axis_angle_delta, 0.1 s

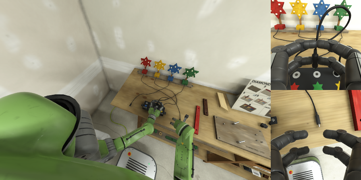R 454 -205 71, 52 -14 -84, -18 -98 6, 26, tips 18 -21 131, 18 21 130, -18 21 130, -18 -21 131. L 567 2 104, 100 -6 -5, -6 -100 1, 0, tips 19 7 131, 18 -5 131, -18 -12 129, -18 10 129. Base. Camera 102 28 804, 58 24 -78, 38 -92 0

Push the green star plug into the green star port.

right position: 0.0 0.0 0.0; gripper: 2.6; thumb: 0.0 -0.1 0.0; index: 0.0 0.0 0.0; middle: 0.0 0.0 0.0; ring: 0.0 -0.1 0.0
left position: 0.0 -0.8 -0.6; rotation: 0.00 -0.47 -0.88 7.9; thumb: 0.0 -1.8 -1.5; index: 0.0 2.6 -2.2; middle: 0.0 2.5 -1.7; ring: 0.0 -2.4 -1.8
base: 0.0 0.0 0.0
